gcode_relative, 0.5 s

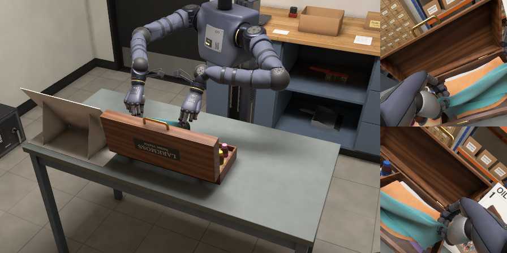R 659 113 944, -1 8 -100, 84 55 4, 2, tips 17 41 123, 23 59 125, 6 57 124, -10 43 56, -22 42 51. L 547 275 944, 13 -13 -98, -83 -55 -4, 1, tips 17 -42 122, 23 -59 125, 6 -58 124, -10 -43 56, -22 -42 51. Base. Camera 1451 1393 1885, -53 -64 -56, -76 65 -1

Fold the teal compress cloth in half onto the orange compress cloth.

T1 G91 G1 X-3.3 Y-3.5 Z6.4 A0.0 B0.0 C-0.5 S0.0
T2 G91 G1 X-1.4 Y-2.4 Z6.5 A0.0 B0.0 C-0.5 S0.0
